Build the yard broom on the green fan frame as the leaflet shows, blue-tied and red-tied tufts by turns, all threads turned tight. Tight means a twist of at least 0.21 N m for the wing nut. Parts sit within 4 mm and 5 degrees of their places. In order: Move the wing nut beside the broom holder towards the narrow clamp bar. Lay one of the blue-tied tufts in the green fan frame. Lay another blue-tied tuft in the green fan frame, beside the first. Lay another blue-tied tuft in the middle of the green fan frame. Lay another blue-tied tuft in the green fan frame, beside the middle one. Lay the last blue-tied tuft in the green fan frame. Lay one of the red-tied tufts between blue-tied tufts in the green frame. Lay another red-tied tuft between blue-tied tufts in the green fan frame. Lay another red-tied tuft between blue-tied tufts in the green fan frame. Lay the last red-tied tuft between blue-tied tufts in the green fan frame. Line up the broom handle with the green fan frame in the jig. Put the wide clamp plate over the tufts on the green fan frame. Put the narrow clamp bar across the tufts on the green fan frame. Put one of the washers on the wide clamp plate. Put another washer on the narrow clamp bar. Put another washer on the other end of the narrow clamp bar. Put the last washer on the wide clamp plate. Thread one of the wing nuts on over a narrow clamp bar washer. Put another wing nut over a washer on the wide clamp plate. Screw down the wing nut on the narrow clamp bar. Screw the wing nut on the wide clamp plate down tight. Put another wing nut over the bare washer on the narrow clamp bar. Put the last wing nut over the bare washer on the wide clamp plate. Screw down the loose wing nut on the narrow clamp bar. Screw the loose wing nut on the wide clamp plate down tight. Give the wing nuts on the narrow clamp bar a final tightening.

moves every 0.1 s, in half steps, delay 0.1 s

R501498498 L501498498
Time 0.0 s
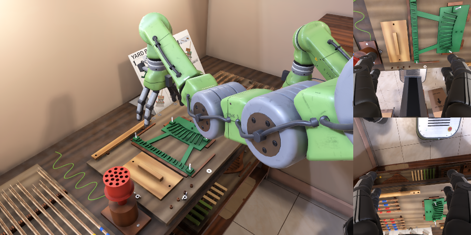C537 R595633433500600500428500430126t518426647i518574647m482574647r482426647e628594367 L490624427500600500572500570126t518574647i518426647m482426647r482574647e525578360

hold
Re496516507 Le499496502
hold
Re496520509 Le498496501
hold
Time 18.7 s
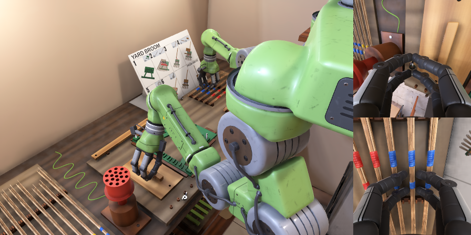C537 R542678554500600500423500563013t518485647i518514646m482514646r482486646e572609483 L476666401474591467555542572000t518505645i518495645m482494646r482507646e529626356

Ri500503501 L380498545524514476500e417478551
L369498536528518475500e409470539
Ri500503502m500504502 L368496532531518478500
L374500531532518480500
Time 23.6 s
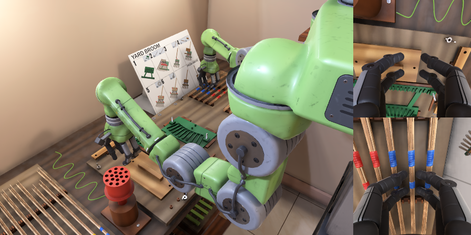C537 R542678554500600500423500563013t518485647i518515647m482515647r482485646e573609483 L458664416500600498410501543030t518523647i518477647m482477647r482523646e510628367

L535500492500416500500
L535500492500416500500
L537500491501418502500
L540500493500418500500
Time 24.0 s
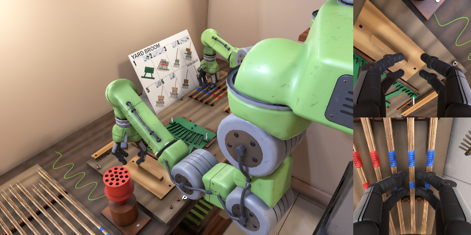C537 R542678554500600500423500563013t518485647i518515647m482515647r482485646e572609483 L465664414500600499401500483030t518523647i518477647m482477647r482523646e516629363

Rr500497502 L541500492500418500500
Rm500504500 L543502492502420499500
L543512490502432499500
Ri500503501 L539522491500446500500
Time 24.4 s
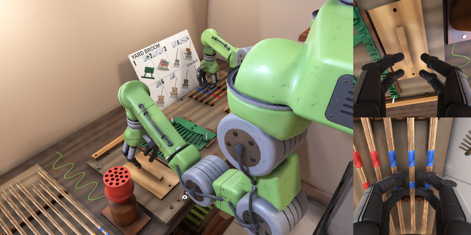C537 R542678554500600500423500563014t518485647i518515647m482515646r482486647e572609484 L474665412500600500426500433030t518523647i518477647m482477647r482523646e522631359

Rm500503501 L526532495500470500500
L510536497
L501524498
L499508498499500498500
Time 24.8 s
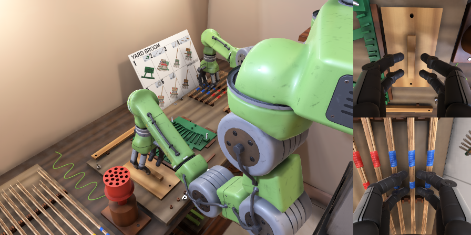C537 R542678554500600500423500563014t518485647i518515647m482515646r482486647e572609484 L477671412499600500436500424030t518523647i518477647m482477647r482523646e524636357

Rm500502502
hold
Rr500497500
Ri500503500m500502501
L502506499
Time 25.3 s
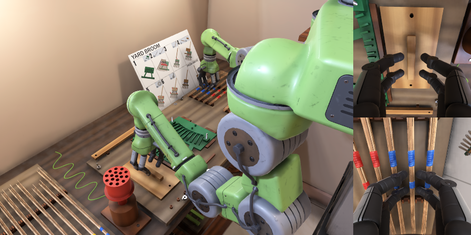C537 R542678554500600501423500563013t518485647i518515647m482515647r482485647e572609483 L477671412500600500436500423030t518523647i518477647m482477647r482523646e524636357

L502518499
L500524500500498500500e501514498
L500522500e503506497
Ri500502501 L502518499e503504497
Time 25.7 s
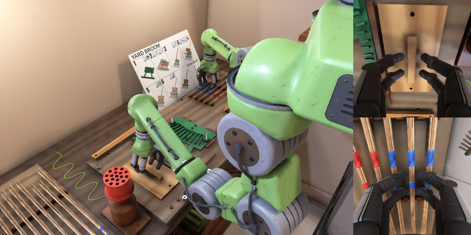C537 R542678554500600501423500563013t518485647i518515646m482514647r482485647e572609483 L477675412500600500436500423030t518523647i518477647m482477647r482523646e524638357

Rm500503500 L502514499e503504497
L501510498
hold
hold
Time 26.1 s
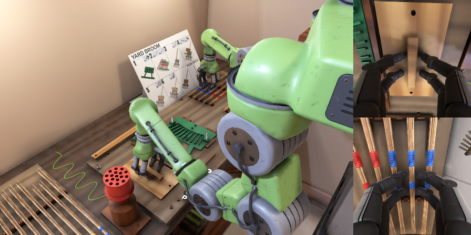C537 R542678554500600501423500563013t518485647i518515646m482514646r482485646e572609483 L478677412500600500436500423030t518523647i518477647m482477647r482523646e525639356

Rt500504500i500499501m500499501r500501501 Lt500497500i500503500m500503500r500498500
Rt500506499i500496500m500496500r500504500 Lt500494500i500505500m500505500r500495500
Rt500506499i500495500m500495500r500505500
Rt500501500i500495500m500494500r500505500 Lt500494500i500505500m500505500r500495500
Rt500502499i500498499m500498499r500502499 Lt500494500i500505500m500505500r500495500
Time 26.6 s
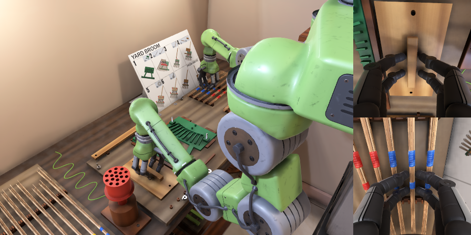C537 R542678554500600500423500564008t518489647i518513647m482512647r482488647e572609484 L478677412500600500436500423021t518518647i518481647m482480647r482519646e525639356

Rt500505498i500495497m500495497r500505497 Lt500494500i500505500m500505500r500495500
Ri500495497m500495497 Lt500494500i500501500m500505500r500495500
Rr500505498 Lt500498499i500502499m500501499r500499499
Lt500490496i500514495m500513495r500488495
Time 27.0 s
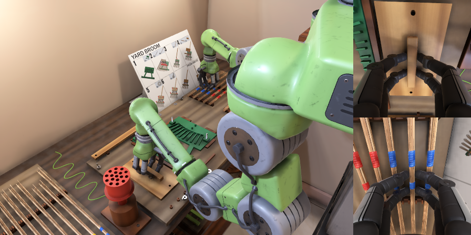C537 R542678554500600500423500564007t518489647i518512646m482512646r482488646e572609483 L478677412500600500436500423015t518515648i518483647m482484647r482515647e525638356

Lt500482491i500526488m500525488r500476488
R499496498 L500498500t500476488i500533482m500532483r500469483
R501478498 L499478498t500477488
R500456494 L496456501i500531483
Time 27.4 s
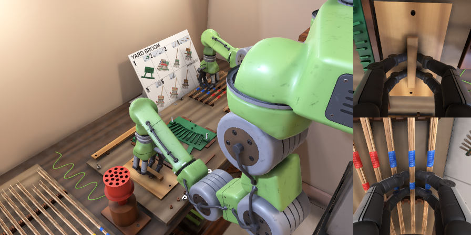C537 R542678554500600500423500564007t518489647i518512646m482512646r482488646e572609484 L478678412500600500436500423012t518513647i518485646m482485646r482513646e525638356

R502440470500494500500 L480440510
R503438439500482500500 L456436521
R503460403499462498500 L422456539
R502484379499444498500 L396484551
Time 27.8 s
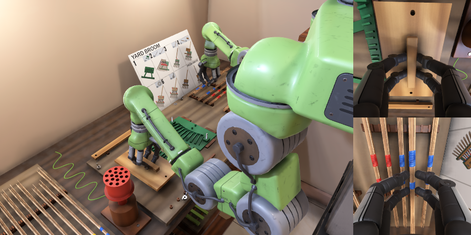C537 R542668549499600501419499559007t518489647i518513646m482512646r482488646e574610478 L473667415500600500436500423012t518513646i518485646m482485646r482513646e521631360

R497498370498432499500 L382496551
R493500369495424497500 L377496536
R489500370497418497500 L381496499503500503500
R484500373497416497500 L386496460
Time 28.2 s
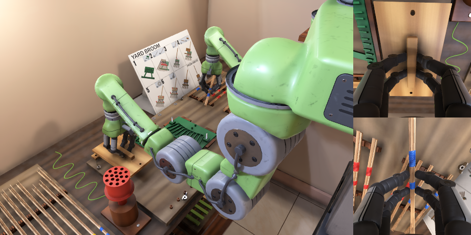C537 R540666520500600502400500509007t518489647i518513646m482512646r482488646e580622451 L446665426502600499436500423012t518513646i518485646m482485646r482513646e498623376

R476500382496416499500 L401496425
R469500392496414499500 L412496405
R459502402498414499500 L426498405
R451502410497414497500 L436500417
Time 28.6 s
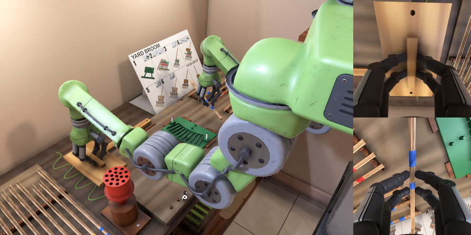C537 R534666496500600502414500449007t518489647i518513646m482512646r482488646e582626438 L425665411501600500436501423012t518513646i518485646m482485646r482513646e487621370

R441502419497414497500 L452500437
R433500426498414499500 L469498457
R424500431498416501500 L486496479
R414500435498416501500
